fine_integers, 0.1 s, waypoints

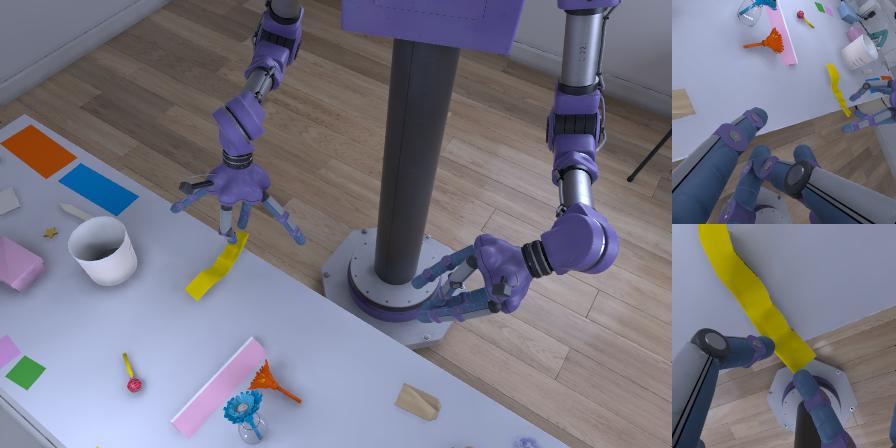R 424 -324 789, 25 -6 -97, -97 -1 -25, 34, tips 0 -26 179, 146 0 158, 0 27 179, -146 0 157. L 559 109 914, 26 -81 -53, 17 -50 85, 0, tips 0 -27 161, 32 -5 190, -1 -36 190, -32 -3 190. Camera 1083 86 1770, -59 -16 -79, -26 97 -1
42376,-32433,78904,-21174,21089,-3321,3378,0,-2629,17937,14597,-6,15764,5,2709,17918,-14560,-2,15730,55935,10933,91388,21082,3342,1794,0,0,-2707,16102,3207,-545,18970,-64,-3601,19013,-3244,-306,18959

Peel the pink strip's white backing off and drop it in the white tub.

39968,-32022,79136,-18117,20017,-7035,3347,0,-2645,17937,14625,-6,15738,22,2652,17927,-14567,-2,15722,55991,10895,91309,20994,3275,1779,0,0,-2931,15902,3264,-564,19002,-64,-3409,18978,-3262,-372,19002
